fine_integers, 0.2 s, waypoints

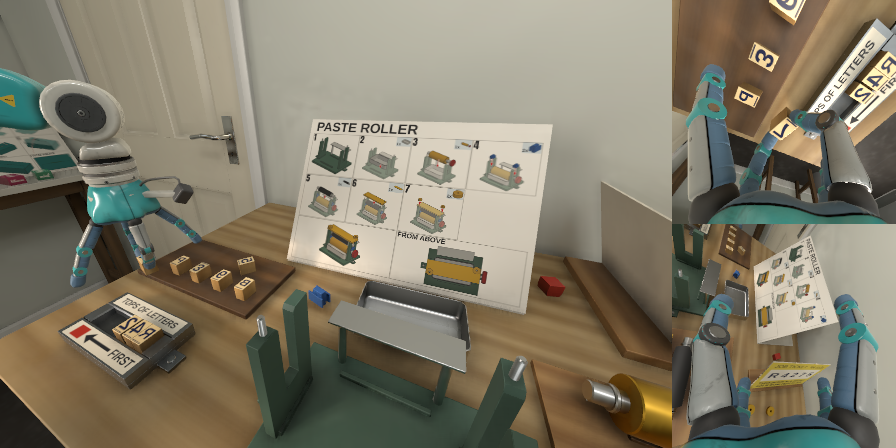R 419 -253 310, 47 75 -47, 83 -55 -5, 126, tips 0 -73 123, 72 0 123, 0 72 123, -72 0 123. L 372 439 72, 0 0 -100, -35 -94 0, 23, tips 0 18 123, 80 0 120, 0 -19 123, -79 0 121. Camera 162 32 295, 84 31 -44, 35 -94 0
41887,-25320,30988,-20625,-10674,-12019,12610,0,-7256,12321,7237,0,12328,0,7238,12328,-7237,0,12328,37217,43881,7205,30904,-5640,-3,2326,0,1776,12344,7956,0,12023,0,-1890,12348,-7901,0,12068

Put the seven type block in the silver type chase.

41838,-25337,30985,-20624,-10677,-12030,12610,0,-7253,12323,7235,0,12329,0,7235,12329,-7235,0,12329,33462,41968,7207,27043,-15770,2,873,0,932,12036,7613,0,12175,0,-681,11860,-7872,0,12091
